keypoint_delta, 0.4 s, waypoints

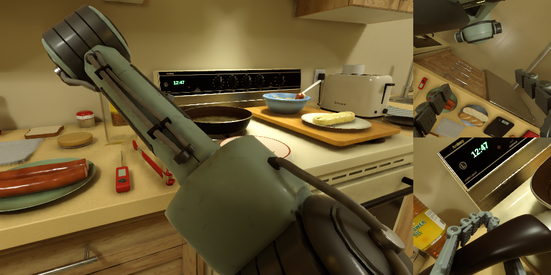R -177 195 850, -11 8 99, 68 73 2, 29. L -244 -108 -1, 0 100 0, -38 0 -93, 116. Camera 252, 0 33 94, 100 0 0

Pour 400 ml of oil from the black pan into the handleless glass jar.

R499496500504503500500493500 L501500499
